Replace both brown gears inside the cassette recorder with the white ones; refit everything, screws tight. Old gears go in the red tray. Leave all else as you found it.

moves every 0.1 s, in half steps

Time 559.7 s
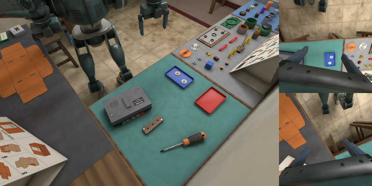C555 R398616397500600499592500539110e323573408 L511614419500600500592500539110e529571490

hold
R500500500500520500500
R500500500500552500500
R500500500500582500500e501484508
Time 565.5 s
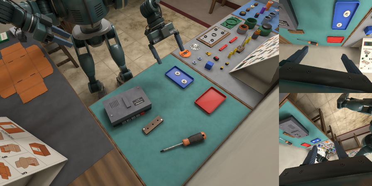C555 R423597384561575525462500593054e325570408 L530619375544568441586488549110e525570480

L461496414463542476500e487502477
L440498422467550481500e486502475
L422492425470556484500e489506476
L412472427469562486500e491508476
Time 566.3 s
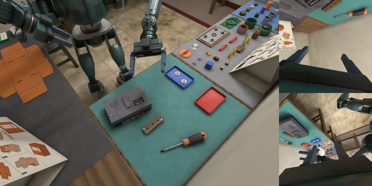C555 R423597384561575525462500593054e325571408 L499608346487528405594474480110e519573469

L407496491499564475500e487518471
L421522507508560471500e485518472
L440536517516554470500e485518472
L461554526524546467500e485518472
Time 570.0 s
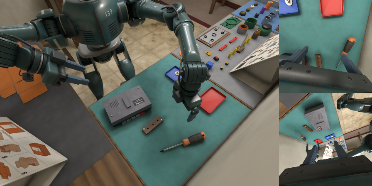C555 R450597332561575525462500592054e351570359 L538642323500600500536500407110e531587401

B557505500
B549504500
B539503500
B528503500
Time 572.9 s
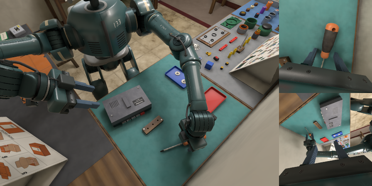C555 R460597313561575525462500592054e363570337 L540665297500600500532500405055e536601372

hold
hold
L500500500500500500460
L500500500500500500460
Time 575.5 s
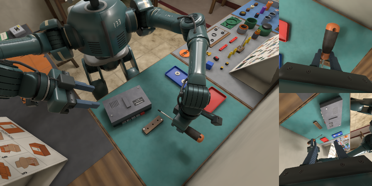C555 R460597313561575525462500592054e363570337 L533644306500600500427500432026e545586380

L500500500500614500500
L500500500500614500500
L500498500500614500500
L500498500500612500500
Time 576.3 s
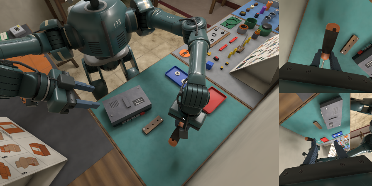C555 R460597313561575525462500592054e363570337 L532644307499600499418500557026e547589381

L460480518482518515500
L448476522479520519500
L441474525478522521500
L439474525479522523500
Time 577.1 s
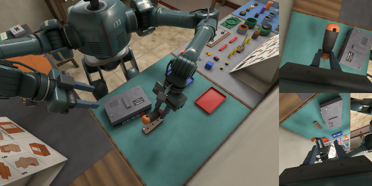C555 R460597313561575525462500592054e363571337 L510633316467591474439500580026e562590396

R513504506 L441472529484522525500
R528510511 L441472529485522527500
R545516517 L442472528485522527500
R555520522 L444472528487522527500
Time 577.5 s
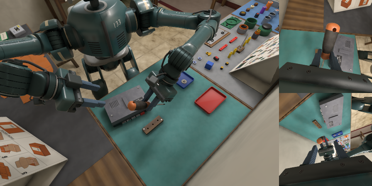C555 R466598315561575525462500592054e366570336 L497628322446579471453500588026e566595400

R546516521 L455478523491518521500
R531510514 L470484516495512515500
R515504505 L484490508497506510500
hold
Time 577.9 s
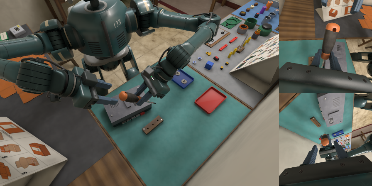C555 R473601318561575525462500592054e370569334 L490624325435571473461500592026e567598401

R500500500
hold
R503502501500498500500
R515512505495496498500
R530524510490494495500
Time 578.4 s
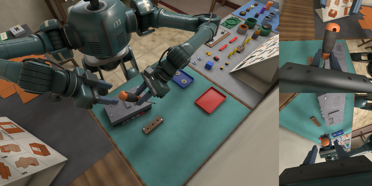C555 R474602318562575525461501592054e371569334 L490624325435570473461500592026e567599401

R542538514
R544546515497498497500
R542550516
R538546515500500500500
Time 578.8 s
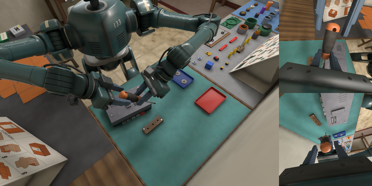C555 R483611322563574524459506591054e376570331 L490624325435571473461500592026e567599401

R530536512
R520524507
R510512505
R503504501
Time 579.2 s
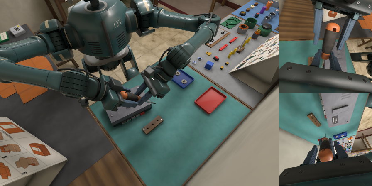C555 R488616323562575524459505591054e380571330 L490624325435571473461500592026e567599401

hold
R500500500500500500460
R500500500500500500460
R500500500500500500460
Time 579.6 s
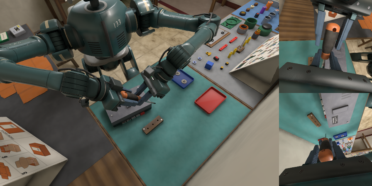C555 R488617323562575524459505591040e380571330 L490624325435571473461500592026e567599401

R500500500500500500460
hold
hold
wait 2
L500500500500500500529
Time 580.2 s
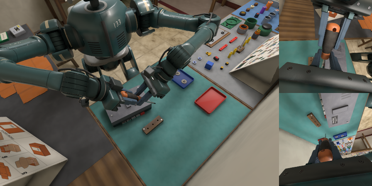C555 R488617324562575524458505591032e380571330 L490624325435571473461500592026e567599401

hold
hold
hold
hold
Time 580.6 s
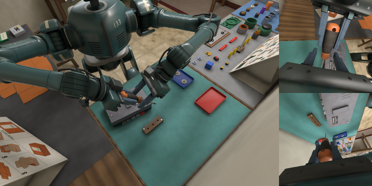C555 R488617323562575524459505591032e380571330 L490624325435571473461500592055e567599401

hold
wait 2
L515484507
L534466515
L553458520500500496500
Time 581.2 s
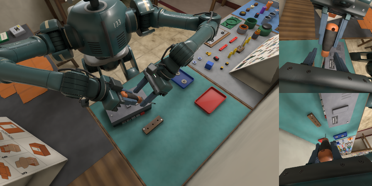C555 R488617323562575524459505591032e380571330 L493621327435570473461500592055e569598403

L564470521503500492500
L578496519508498482500
L590526517511496472500e510482526
L598544516514496465500e509484524
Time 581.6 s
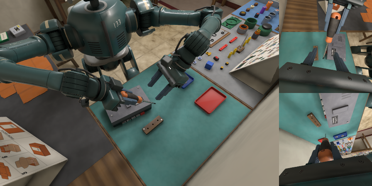C555 R488617323562575524459505591032e380571330 L509619331444579475460500592055e571595409

R501498502 L603548518516496464500e507490519
R502494516498500507500 L605548518516496464500e504490516
R502486533496500517500 L606550519516496464500
R504478556493500526500e538436533 L606548519516494464500
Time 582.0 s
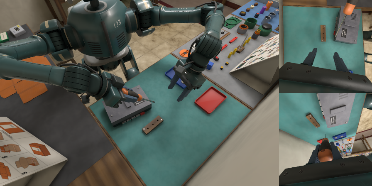C555 R488615327558578523458504591032e382568331 L530630335466593484457500591055e572593413

R506472566491500533500 L606546519516494464500
R507474574490500536500 L604546520516496464500
R505476575490500536500 L600544520517496466500
R503480570487492533500 L581534516515496471500
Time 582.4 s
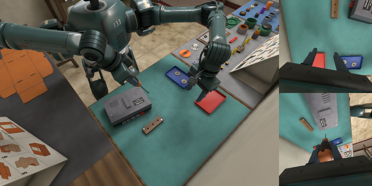C555 R489610342537591517458501591032e394553341 L552639340491599495454500589055e573593415

R503482559486484531500 L556522511510498481500
R504486554487480528500 L527512504505500490500
R504488554487478527500
R503490552484478525500
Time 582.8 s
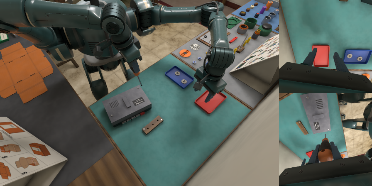C555 R490607354515598510447500585032e406546349 L560642341500600500454500589055e573593414

R502492549483480524500
R502494540486484518500
R502496527490486512500
R501496513496470506500
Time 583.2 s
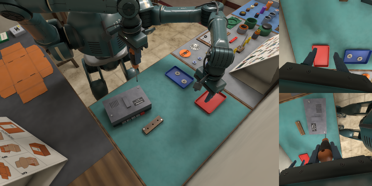C555 R490606362501600500437500578032e414543357 L559642341500600500454500589055e573593414

R501498504500446500500
R499500498501418497500
R499500498499396498500
R499498498499386498500
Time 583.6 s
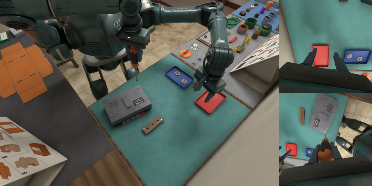C555 R490606363500600500406500534032e415547351 L559642341500600500454500589055e573593414

R500500500499388498500
R499500498499406498500
R500500500500430500500
R500498500500460500500
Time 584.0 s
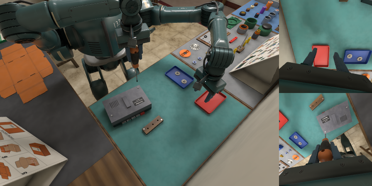C555 R490606363500600500405500468032e416553344 L559642341500600500454500589055e573593414

R500500500500484500500
R500500500
hold
R500502500
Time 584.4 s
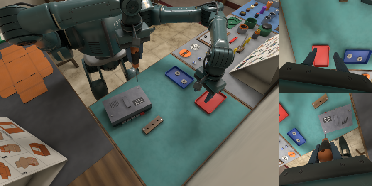C555 R490606363500600500408500461032e417554344 L559642341500600500454500589055e573593414

R500514494
R500528489e497506493
R500534489502500499500e497508493
R500532496
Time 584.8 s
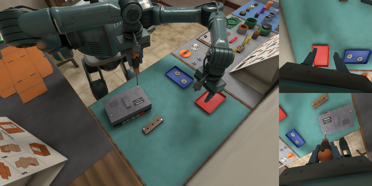C555 R490611361500600501408500461032e416555343 L559642341500600500454500589055e573593414

R499524498
R500514500
R500510500
R500510500
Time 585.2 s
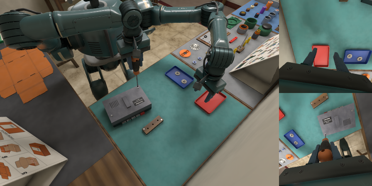C555 R490615361500600500408501461032e416556342 L559642341500600500454500589055e573593414

hold
hold
hold
R500502500
R500504500
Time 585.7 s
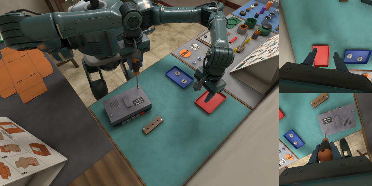C555 R490616361500600501408501461032e416557341 L559642341500600500454500589055e573593414

R500504500
hold
hold
R500504500
R500506500
hold
R500508500
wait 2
R501508502
R501508502500496500500
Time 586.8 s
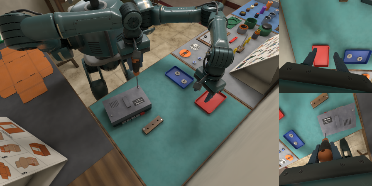C555 R490616361500600500408500461032e417557341 L559642341500600500454500589055e573593414

R501508502500476500500
R498506501502448499500
R498506501502416499500
R499506498502394499500
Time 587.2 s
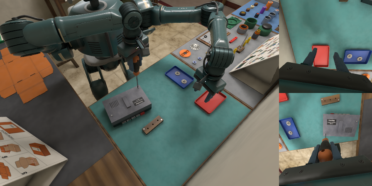C555 R490616361500600500433500426032e417560339 L559642341500600500454500589055e573593414

R499506498502384499500
R499506496502382499500e506536476
R499506496501382497500
R500506496501382497500
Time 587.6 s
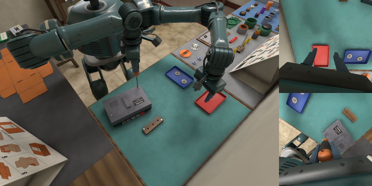C555 R490616361500600501509501400032e419567334 L559642341500600500454500589055e573593414

R501506497499382498500
R503506497499382498500
R503506497499382498500
R503506497501384497500e511530489
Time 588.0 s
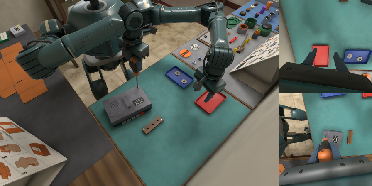C555 R490616360499600500580501440032e421574331 L559642341500600500454500589055e573593414

R503506497501382497500e508520493
R504506499499382498500e504506499
R504506499499382498500
R504506500501380497500e500500500
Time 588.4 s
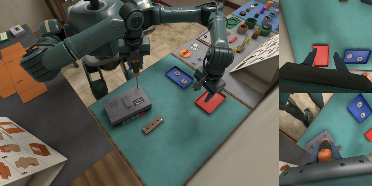C555 R490616360499600500598501519032e423577330 L559642341500600500454500589055e573593414

R504506499501382497500
R503506501501382497500e498498501
R503506503501382497500e500500500
R503506503501380497500
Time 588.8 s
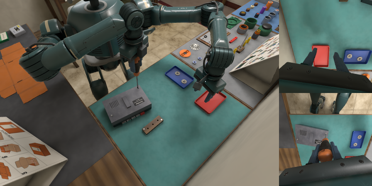C555 R491616360500600499552501586032e423576331 L559642341500600500454500589055e573593414

R503506503501380497500
R503506501501384497500
R501506502502402499500e507520495
R501506502502426499500
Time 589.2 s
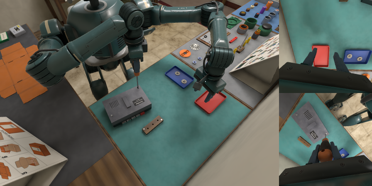C555 R491616361500600499480501598032e425581330 L559642341500600500454500589055e573593414

R501506502502458499500
hold
hold
hold
R500486500
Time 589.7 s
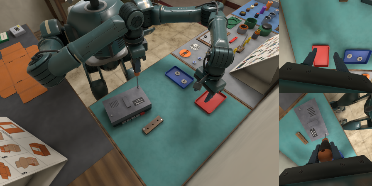C555 R491616361500600499468501595032e425582329 L559642341500600500454500589055e573593414

R500468500
R498460501
R496468500502500499500
R495484498506502500500
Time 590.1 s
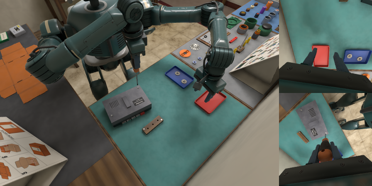C555 R491609361500600501468499595032e425579330 L559642341500600500454500589055e573593414

R494496496509508501500
R495500498507528502500
R498500501503554503500
R501500502500582504500e483460511
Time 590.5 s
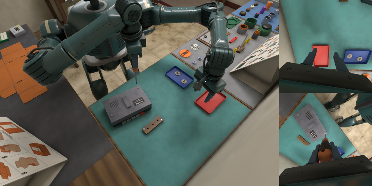C555 R490609361500600505488495599032e423579330 L559642341500600500454500589055e573593414

R501500502498602507500e479446517
R498498501498612507500
R500500500500614506500e486464514
R500500500500614506500
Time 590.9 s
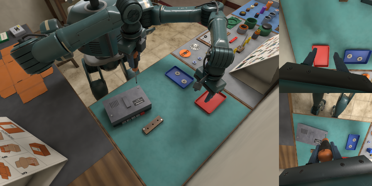C555 R490609360499600505561497579032e420569333 L559642341500600500454500589055e573593414

R501500502500614506500
R501500502500614506500e490466519
R500500500501614508500
R500498500501618508500
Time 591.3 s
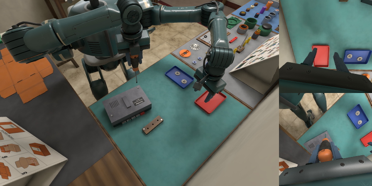C555 R490609361499600505600500510032e417563337 L559642341500600500454500589055e573593414

R501498502498616507500e491464527
R499500503498614507500
R499500503499614509500
R500500500501616508500
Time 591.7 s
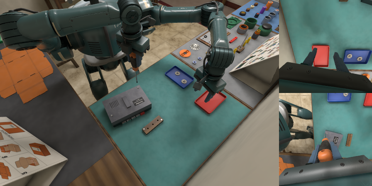C555 R490609361499600506574505433032e416556342 L559642341500600500454500589055e573593414

R500500500498616507500
R500500500498616507500
R501500502499616509500
R501500502501616508500e499466541
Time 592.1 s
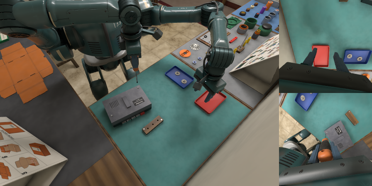C555 R490609361499600506500506400032e415550348 L559642341500600500454500589055e573593414

R501500502499616509500
R498498501499614509500
R500498500498610507500
R500500500498594507500e504472544
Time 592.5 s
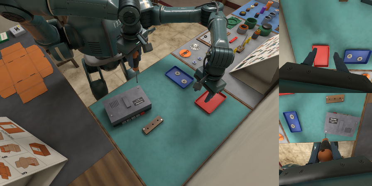C555 R490609360500600506427504432032e415543357 L559642341500600500454500589055e573593414

R501500502500572504500
R501500502501540502500
hold
hold
